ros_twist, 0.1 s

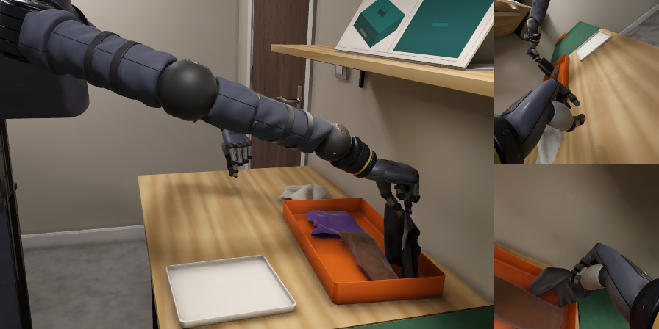R 775 -340 156, 34 -5 -94, 93 -13 35, 0, tips 16 39 125, 16 53 126, 7 45 63, -10 43 56, -22 42 51. L 509 150 96, 3 -21 -98, -12 97 -21, 10, tips 15 -29 125, 15 -65 125, 7 -44 74, -10 -40 66, -21 -39 60. Base. Camera 264 -1173 520, 20 94 -28, 98 -20 2

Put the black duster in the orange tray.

right_twist: {linear: {x: -0.054, y: 0.001, z: -0.006}, angular: {x: 0.00, y: 0.00, z: 0.00}}
right_gripper: {position: 0.000}
right_thumb: {thumb_x: 0.000, thumb_y: 0.000, thumb_z: 0.000}
right_index: {index_x: 0.000, index_y: 0.000, index_z: 0.000}
right_middle: {middle_x: 0.000, middle_y: 0.000, middle_z: 0.000}
right_ring: {ring_x: 0.000, ring_y: 0.000, ring_z: 0.000}
right_little: {little_x: 0.000, little_y: 0.000, little_z: 0.000}
left_twist: {linear: {x: 0.000, y: 0.000, z: 0.000}, angular: {x: 0.00, y: 0.00, z: 0.00}}
left_gripper: {position: 0.010}
left_thumb: {thumb_x: 0.000, thumb_y: 0.000, thumb_z: 0.000}
left_index: {index_x: 0.000, index_y: 0.000, index_z: 0.000}
left_middle: {middle_x: 0.000, middle_y: 0.000, middle_z: 0.000}
left_ring: {ring_x: 0.000, ring_y: 0.000, ring_z: 0.000}
left_little: {little_x: 0.000, little_y: 0.000, little_z: 0.000}
cmd_vel: {linear: {x: 0.000, y: 0.000}, angular: {z: 0.00}}
